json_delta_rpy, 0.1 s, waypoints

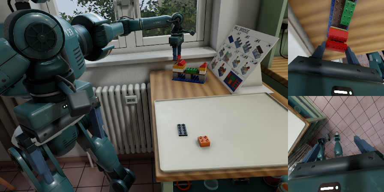R 376 -178 1075, 0 0 -100, 0 -100 0, 110. L 206 694 987, 0 0 -100, 7 -100 0, 62. Base. Camera 636 -314 1315, -50 73 -47, 84 53 -9

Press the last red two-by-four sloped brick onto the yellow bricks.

{"left": {"position": {"x": -0.2, "y": -0.2, "z": -10.2}, "grip": 0.48}, "base": {"forward": -0.3, "left": 0.4, "turn_left": 0.0}}
